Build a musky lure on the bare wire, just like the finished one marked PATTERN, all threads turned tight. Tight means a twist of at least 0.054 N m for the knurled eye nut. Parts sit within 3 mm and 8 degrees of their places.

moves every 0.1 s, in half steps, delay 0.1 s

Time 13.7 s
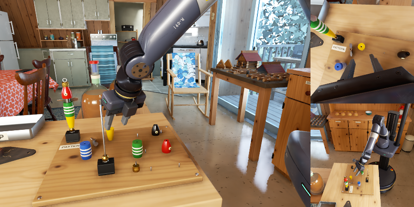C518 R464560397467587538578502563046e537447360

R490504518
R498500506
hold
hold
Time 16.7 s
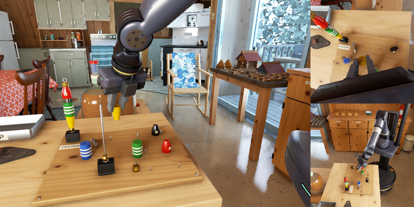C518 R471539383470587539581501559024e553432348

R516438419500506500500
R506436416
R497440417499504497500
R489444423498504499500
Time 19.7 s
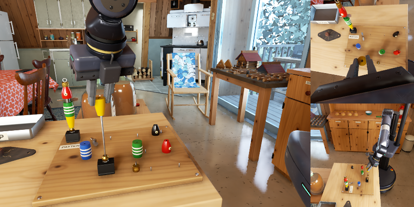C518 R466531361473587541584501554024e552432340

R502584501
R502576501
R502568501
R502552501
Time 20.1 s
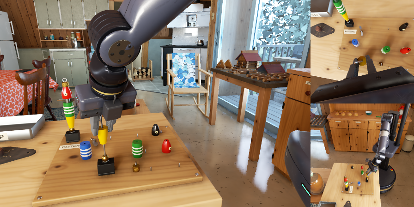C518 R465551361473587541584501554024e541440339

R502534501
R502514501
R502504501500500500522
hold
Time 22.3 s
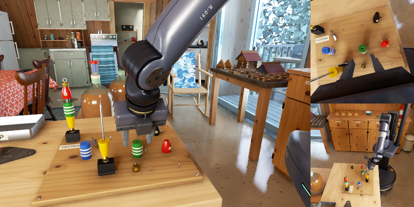C518 R485560373488589544597501525049e542440344

R500502521
hold
R502500501500500500500
hold
R501500503
R499508510
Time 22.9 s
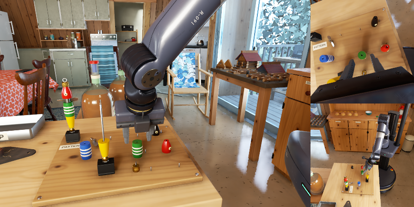C518 R485561375489589544597501522049e541441346

R498518520
R498534520
R500542515
R499536508
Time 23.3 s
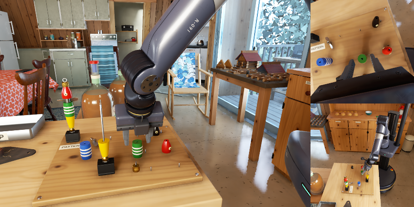C518 R484567379489589544597501522049e537445348

R501524504
R501512503
hold
hold
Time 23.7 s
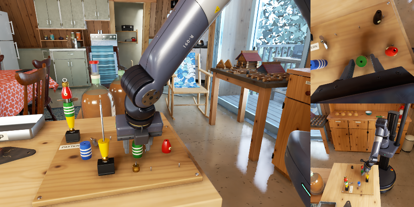C518 R484572380489589544597501523049e534448349

R503498499500500500460
R502498501500500500460
R502498501500500500460
R502498501500500500464
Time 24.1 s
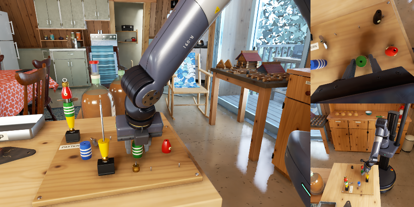C518 R484572380489589545597501523031e534448349

hold
hold
R502496501
R502482501
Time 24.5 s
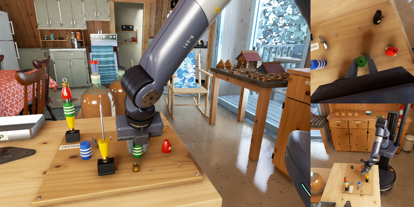C518 R484571380489589545597501523029e534447349

R502464501
R500438500
R499416497500498500500
R497406491500492500500
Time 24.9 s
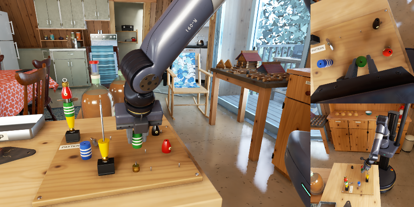C518 R484559380488589544597501523029e542440348

R493404483500486500500
R487406475500480500500
R484408465500476500500
R477414453500472500500
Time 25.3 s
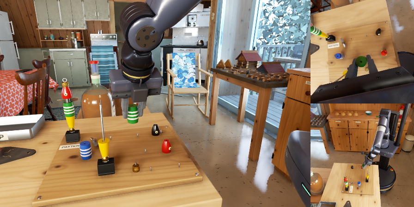C518 R481538374482589542593501537029e555431345

R472424445500470500500
R468436437500470500500
R470450436498472499500
R477464448498480499500
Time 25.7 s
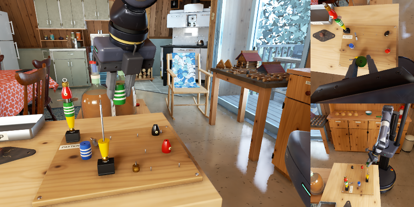C518 R475524360474589537583501556029e561427340

R482476465499486502500
R491488482
hold
hold
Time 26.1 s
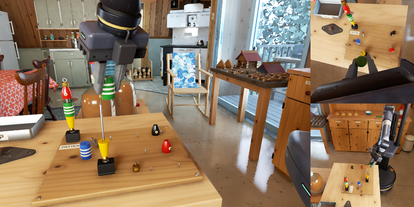C518 R472521355471589535579501561029e562427339

hold
hold
R489502515
R474502527
R472502529
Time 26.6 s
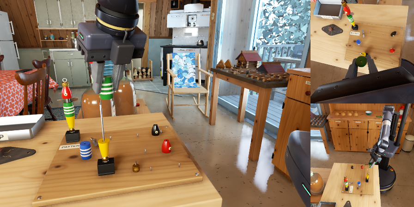C518 R469521358471589535579501561029e560428340

R477502524
R487504513
R498506506
R501508503
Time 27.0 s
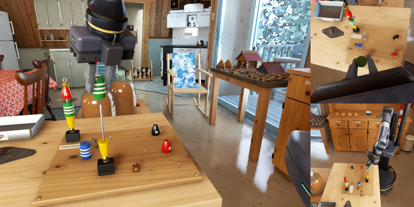C518 R466523361471589536579501561029e557430341

R502510501
R502510501
R502508501
hold
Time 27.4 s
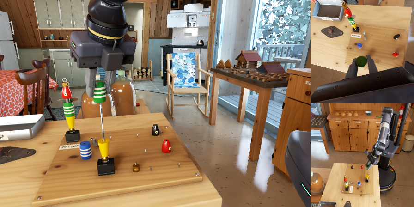C518 R466525361471589536579501561029e556430341

hold
hold
R504516501
R502536501
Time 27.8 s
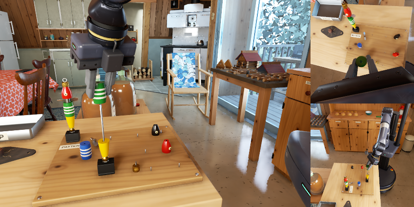C518 R466525361471589536579501561029e555430341

R502558501
R502570501
R502572501
R502566501
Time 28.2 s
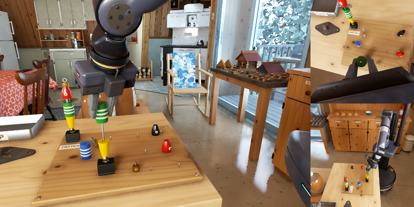C518 R466541361471589536579501561029e548435341

R502550501
R502534501
R502516501
R502504501500500500520
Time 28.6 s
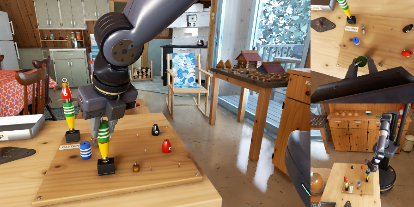C518 R466549361471589536579501561029e543439341

hold
hold
hold
hold
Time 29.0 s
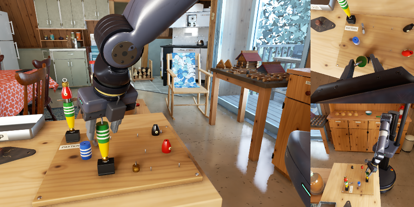C518 R466549361471589536579501561049e543439341

hold
R509484492
R518466483
R528448473
R534442473500498500488
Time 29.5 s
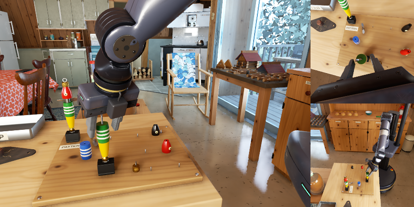C518 R467546360471589536579501561049e546437340

R538454491
R538476519500498500500
R538502550500496500500
R537522573501492503500
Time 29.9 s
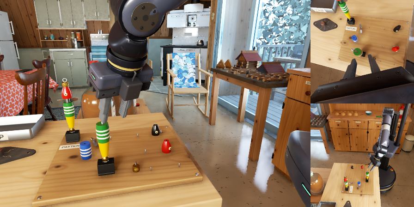C518 R475537358470589535578501562037e556430340

R525534586501492503500
R506540586502492501500
R475544576502492501500
R446544564501492503500
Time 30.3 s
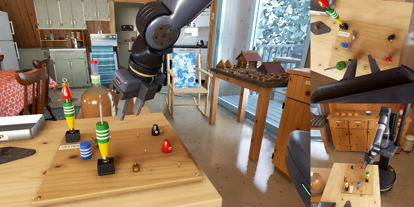C518 R479545377467588534574501568037e553432349

R425544556503492503500
R418542547504492501500
R418540541502492501500
R423536538501494503500
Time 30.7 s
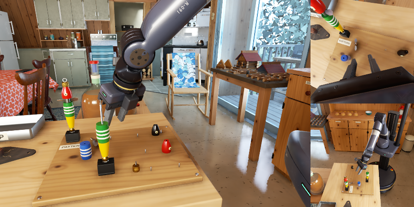C518 R462555389464587534570501572037e538445356

R440526529501496503500
R460518519501496503500
R480508508
hold
